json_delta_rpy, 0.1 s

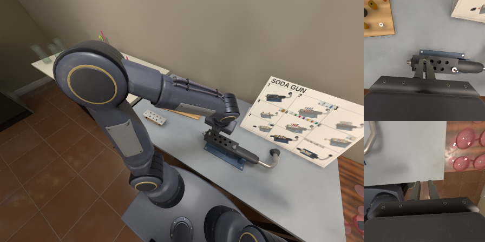R 266 -420 182, 0 0 -100, -1 -100 0, 20. L 371 59 137, 30 0 -95, 0 -100 0, 6. Base. Head 33 54. Camera 33 38 619, 49 31 -81, 54 -84 0

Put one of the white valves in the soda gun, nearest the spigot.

{"left": {"position": {"x": -0.7, "y": -0.3, "z": -4.5}, "grip": 0.00}}
